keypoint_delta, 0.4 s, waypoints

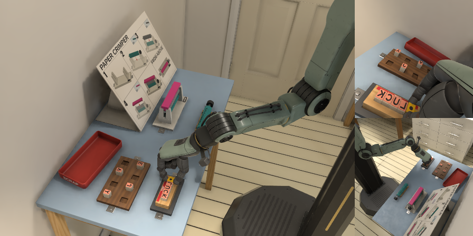R 5 942 700, -6 98 -16, -94 0 35, 6, tips 20 38 149, 22 72 151, 8 54 76, -13 52 68. Camera 992, 2 69 72, 100 -3 0

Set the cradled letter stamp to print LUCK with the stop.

R500500500504499498496499501t500499500i499502499m500500500r500500500
